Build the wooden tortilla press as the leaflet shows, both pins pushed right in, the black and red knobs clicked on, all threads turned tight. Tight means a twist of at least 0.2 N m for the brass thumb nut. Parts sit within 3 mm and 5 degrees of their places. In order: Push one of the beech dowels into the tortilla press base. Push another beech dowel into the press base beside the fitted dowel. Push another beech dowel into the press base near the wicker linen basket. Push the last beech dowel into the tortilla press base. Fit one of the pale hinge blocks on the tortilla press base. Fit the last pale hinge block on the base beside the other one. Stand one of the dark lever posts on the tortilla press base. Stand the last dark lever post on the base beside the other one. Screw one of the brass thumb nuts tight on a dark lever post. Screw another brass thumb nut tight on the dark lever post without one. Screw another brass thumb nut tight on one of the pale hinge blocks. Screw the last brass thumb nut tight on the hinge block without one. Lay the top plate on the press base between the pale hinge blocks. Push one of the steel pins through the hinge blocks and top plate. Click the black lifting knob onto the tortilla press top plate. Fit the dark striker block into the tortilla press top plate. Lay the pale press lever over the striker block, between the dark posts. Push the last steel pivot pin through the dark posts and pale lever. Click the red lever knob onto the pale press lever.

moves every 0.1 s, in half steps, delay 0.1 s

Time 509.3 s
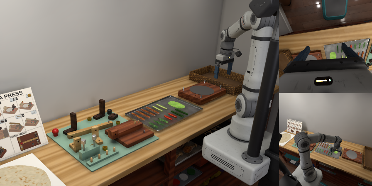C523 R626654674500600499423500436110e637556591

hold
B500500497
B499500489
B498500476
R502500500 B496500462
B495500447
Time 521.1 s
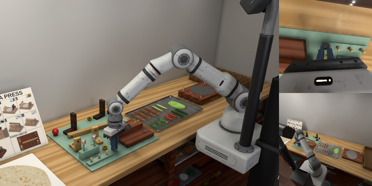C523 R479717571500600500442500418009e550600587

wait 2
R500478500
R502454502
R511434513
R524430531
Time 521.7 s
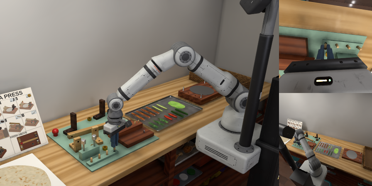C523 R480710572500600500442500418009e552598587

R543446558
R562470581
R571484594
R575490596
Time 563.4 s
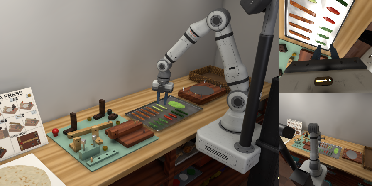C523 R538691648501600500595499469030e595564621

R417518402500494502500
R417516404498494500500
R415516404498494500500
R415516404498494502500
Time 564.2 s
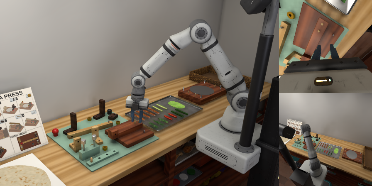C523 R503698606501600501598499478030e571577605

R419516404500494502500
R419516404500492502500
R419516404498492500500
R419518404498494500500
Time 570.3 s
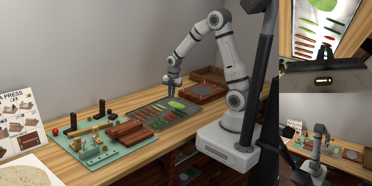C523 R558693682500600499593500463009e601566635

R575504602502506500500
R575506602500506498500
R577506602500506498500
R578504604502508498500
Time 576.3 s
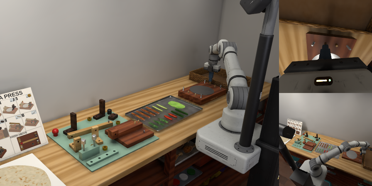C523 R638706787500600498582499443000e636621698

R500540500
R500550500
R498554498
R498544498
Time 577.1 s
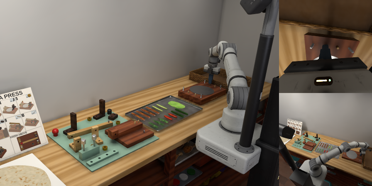C523 R638710787500600499582500443000e636623699

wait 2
R500504500
R500502500
R498492498
R492480492500502500538
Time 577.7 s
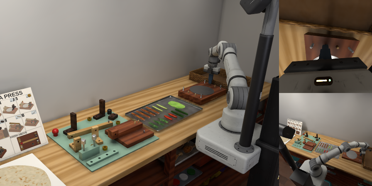C523 R638709787500600498582499443000e636623699

R473470473
R451470452500502500500
R430480432500504500500
R418492416500504500500
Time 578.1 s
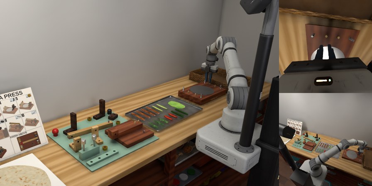C523 R631704779500600498581499442020e633613695

R411496411500504500500
R409496409500506500500
R409496409
R409496411498504500500
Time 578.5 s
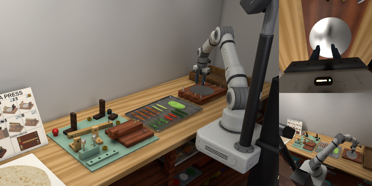C523 R612703760500600499579500439038e623596684

R409498411498506500500
R411498411500506502500
R411496409500504502500
R411496409500504500500
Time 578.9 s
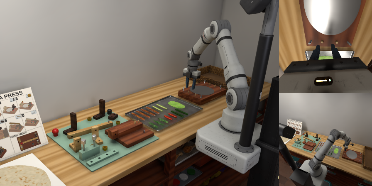C523 R592703740500600499577500436038e614585673

R409498411498504500500
R409498411498506500500
R409496411
R411496409500504500500
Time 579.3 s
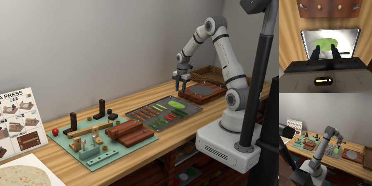C523 R573702720500600499574499433038e604579662

R411496411500506502500
R409498411
R409498411498504500500
R409498411498506500500
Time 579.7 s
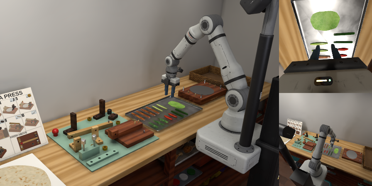C523 R553701701500600500572500431038e595576652

R411496411
R411496409500504502500
R409496409500506500500
R409498411500506500500
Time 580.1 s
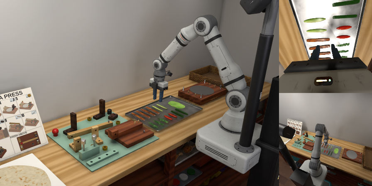C523 R534701681500600500569500428038e586575642

R409498411
R411496411498504502500
R411496411498506502500
R411498411500506500500
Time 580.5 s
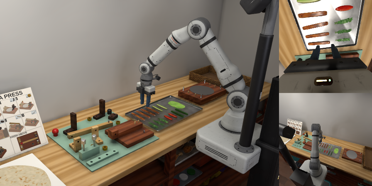C523 R514700661500600500566500425038e577578633

R409498409500504500500
R409496409498504500500
R411496411498504502500
R411498411500504502500
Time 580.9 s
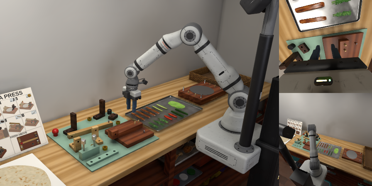C523 R495699641501600500563499423038e566583624

R409498411500506500500
R409496411500506500500
R411496411
R411496411500504502500
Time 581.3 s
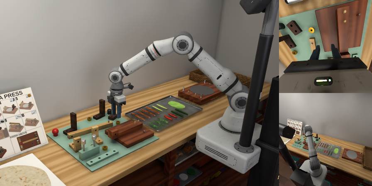C523 R475699622501600500561500420038e556592614

R413498412498506500500
R418500416498506500500
R437502435
R458504456500502502500
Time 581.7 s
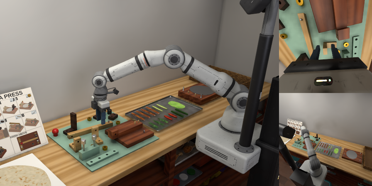C523 R457699603502600500558499418038e545606605

R479504479
R492504494
hold
hold
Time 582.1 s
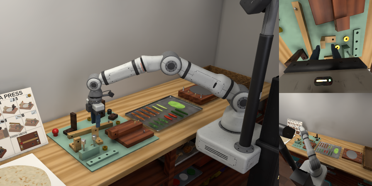C523 R453700599501600500557500418038e541614602

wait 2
B502500500
B506500500
B508500500
hold
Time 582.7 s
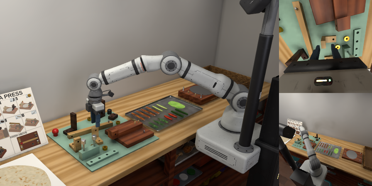C523 R452699600501600500557500418038e540613603

hold
hold
R500500500
hold
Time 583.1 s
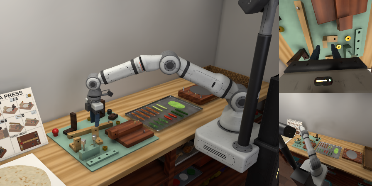C523 R451699601501600500557500418038e540613604

hold
hold
hold
R500512500
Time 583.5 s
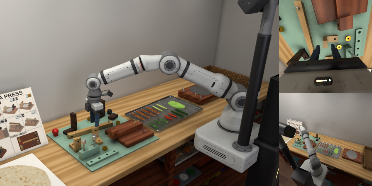C523 R451700601501600500557500418038e540613604

R502528500500502500500
R502542502
R502546502500502500500
R500544502
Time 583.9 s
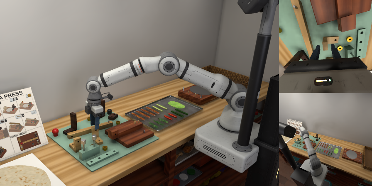C523 R451705601501600500556500417038e539615604

R500534500500502500500
R500518500
hold
hold
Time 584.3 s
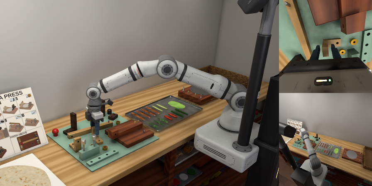C523 R451712601501600500555500417038e537619604

R502498500500500500462
hold
hold
hold
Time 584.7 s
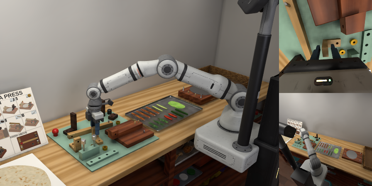C523 R452712601501600500555500417032e537618604

hold
hold
hold
hold
R500478500
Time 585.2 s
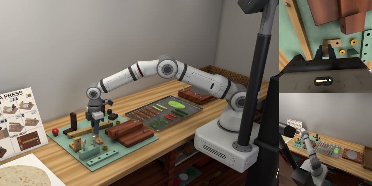C523 R452712601501600500555500417018e537618604

R500452500
R500418500
R502396502
R508390508
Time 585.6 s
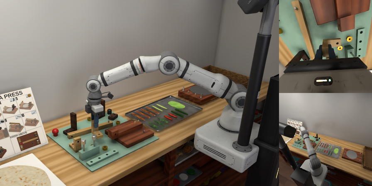C523 R451700601501600500555500417018e539614604

R519402515
R542434536
R565466559500498500500
R582488574
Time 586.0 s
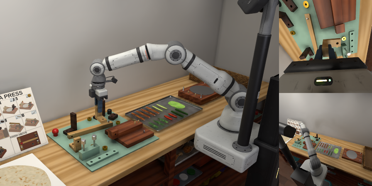C523 R458682607501600500555500417018e546602606

R590500579500496500500
R594506579
R594506581500498498500
R594504581500496498500
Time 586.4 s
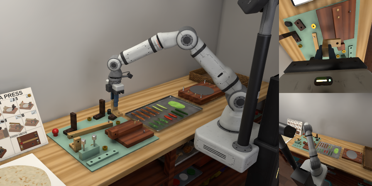C523 R478682624500600500557500418018e560585613

R592504581
R592504581500498500500
R592506581500498500500
R592506581502496498500
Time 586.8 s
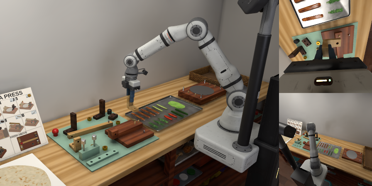C523 R498683642500600499559499419018e572576621

R592504581502496498500
R592504581
R594504581500498500500
R594504581500496500500
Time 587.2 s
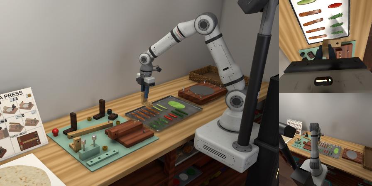C523 R518685660500600499561499421018e583570627

R592504581
R592506583502496498500
R592506583
R592506581
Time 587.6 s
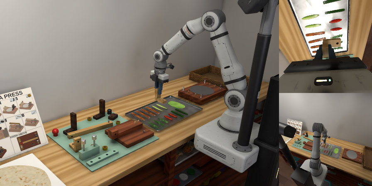C523 R538686678500600499563499423018e593567634

R592504581500498500500
R592504583500496500500
R594504583502496498500
R594506583502496498500
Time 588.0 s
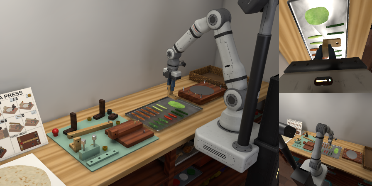C523 R558687695500600499565499424018e601567641

R592506581
R592506583500498500500
R592504583500496498500
R594504583
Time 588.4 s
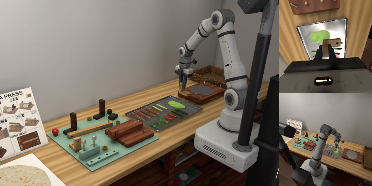C523 R579689713500600499566499425018e608568649

R592506581502498500500
R586506578502496500500
R576506570
R553510549
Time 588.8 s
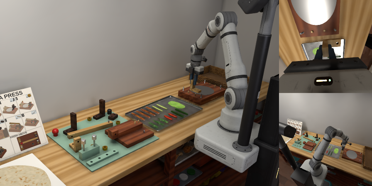C523 R598690730500600499568500427018e616572659

R529512526
R511510509
R502506502
R500504500
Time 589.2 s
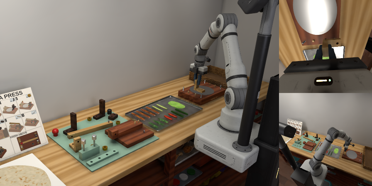C523 R604692735500600499569500427018e619575664

hold
hold
hold
R500504500
R500508500
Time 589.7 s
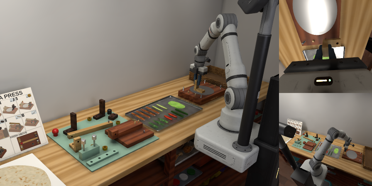C523 R604693735500600500568500427018e618576664

R500514500
R500518500
R500518500
R500514500
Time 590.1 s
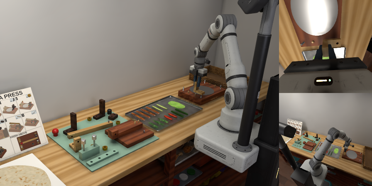C523 R604696735500600499568500427018e618577666

hold
hold
hold
R500512500
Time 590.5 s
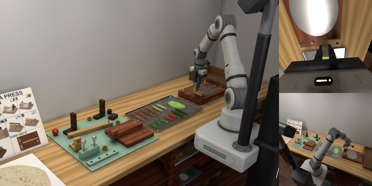C523 R604697735500600500568500427018e618577667

R500526500
R500528500
R500522500
R500510498
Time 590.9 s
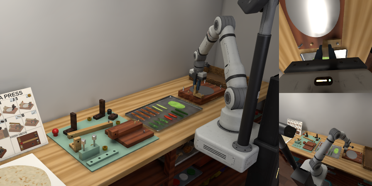C523 R604702735500600499568500427018e617579669

R500504498
hold
hold
R500502500500500500511
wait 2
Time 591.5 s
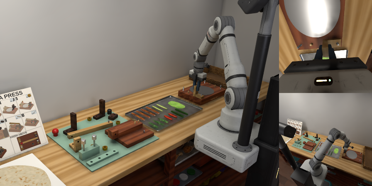C523 R604703735500600500568500427018e617580670

hold
hold
hold
R500478500
R500452498
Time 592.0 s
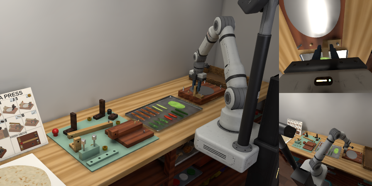C523 R603703735500600500568500427029e617580670

R494424492500502500500
R483412483500508500509
R460428462498522500500
R437454439498534502500
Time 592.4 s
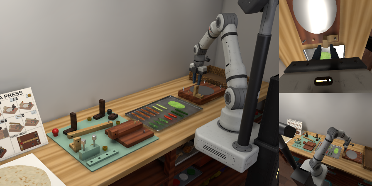C523 R602689734500600500567500425029e618574661

R420474424496542502500
R412484417496548502500
R409488415496550502500
R407488413496550504500
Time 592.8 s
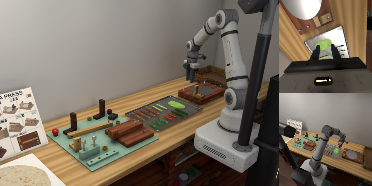C523 R586682718499600498541499409038e614567650

R407488413496550504500
R407488413494550502500
R407488413494550502500
R407488413494550502500
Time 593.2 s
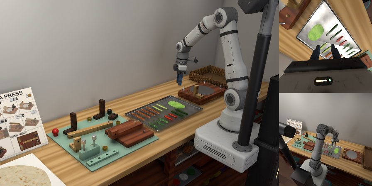C523 R566679699497600497505497400038e609564639

R407488413494548502500
R407488413494548502500
R407488413492550502500
R407488413492550502500
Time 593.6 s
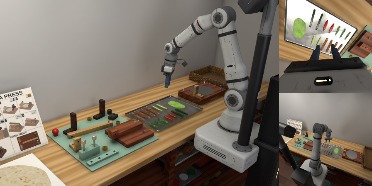C523 R546676680495600495468494405038e604563631

R407488413492550500500
R405488413492550500500
R405494413492548500500
R405502415492548502500
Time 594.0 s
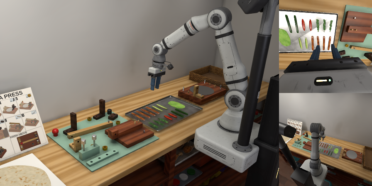C523 R527674661492599493436489424038e597564626

R407512415492548500500
R407520415492550500500
R407526415492550500500
R407526415490548501500
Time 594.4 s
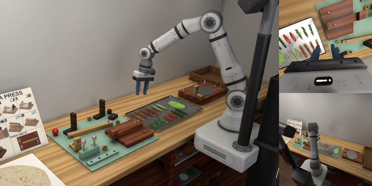C523 R507676643490599491413487453038e587567622

R407526415490548501500
R405526415490548499500
R405526415490548499500
R407526415490548499500
